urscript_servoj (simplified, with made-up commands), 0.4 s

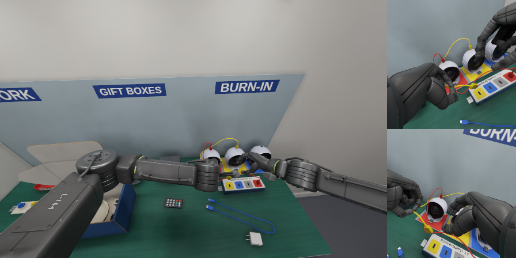R joints 28 87 -50 135 34 -28 80, 436 -231 1008, 17 46 -87, 98 3 21, 28, tips 13 19 104, 20 60 106, 5 60 106, -9 34 55, -18 33 50. L joints 73 10 -94 111 30 -80 113, 430 -137 975, 0 -37 -93, -100 0 0, 0, tips 14 -33 91, 16 -44 92, 6 -38 54, -9 -35 48, -18 -34 44. Torso joints 779. Base. Camera 139 -9 1461, 78 -6 -63, -8 -100 0
right: servoj([0.4850, 1.5264, -0.8733, 2.3513, 0.5904, -0.4840, 1.3921])
right: rq_move(166)
right: set_thumb([0.013, 0.019, 0.104])
right: set_index([0.020, 0.060, 0.106])
right: set_middle([0.005, 0.060, 0.106])
right: set_ring([-0.009, 0.034, 0.055])
right: set_little([-0.018, 0.033, 0.050])
left: servoj([1.2752, 0.1664, -1.6454, 1.9318, 0.5303, -1.3945, 1.9809])
left: rq_move(255)
left: set_thumb([0.014, -0.033, 0.091])
left: set_index([0.016, -0.044, 0.092])
left: set_middle([0.006, -0.038, 0.054])
left: set_ring([-0.009, -0.035, 0.048])
left: set_little([-0.018, -0.034, 0.044])
set_torso([0.779])
set_base([0.000, 0.000, 0.0000])

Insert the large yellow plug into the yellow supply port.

right: servoj([0.4331, 1.4865, -0.9040, 2.3500, 0.4296, -0.5066, 1.4574])
right: rq_move(165)
right: set_thumb([0.013, 0.019, 0.105])
right: set_middle([0.005, 0.061, 0.106])
left: servoj([1.2989, 0.1585, -1.6651, 1.9369, 0.5434, -1.3950, 2.0091])
left: set_thumb([0.015, -0.038, 0.089])
left: set_index([0.017, -0.040, 0.090])
left: set_little([-0.018, -0.034, 0.045])
set_base([0.000, 0.000, 0.0002])
